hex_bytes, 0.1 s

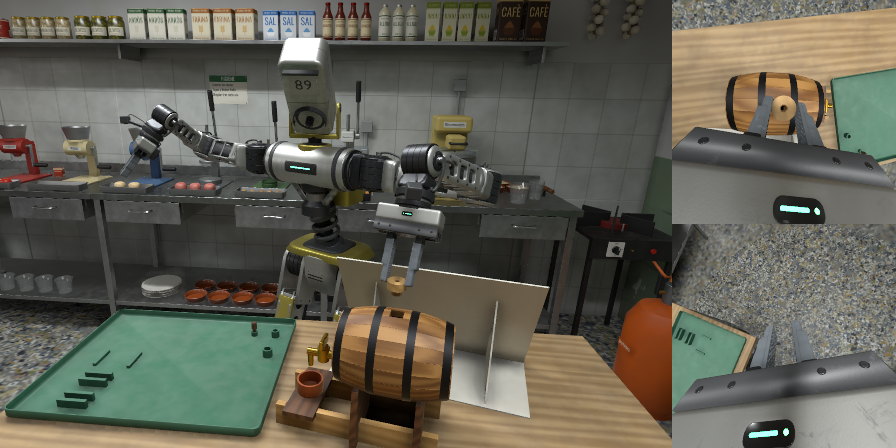R -640 237 1289, -55 78 -29, -46 0 89, 23. L 110 296 666, -21 89 -41, -90 -1 45, 32. Base. Camera 1403, 0 29 96, 100 -2 0

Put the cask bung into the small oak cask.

800800800800800800CA27D17F285C7FF7F57E7FCE800800800
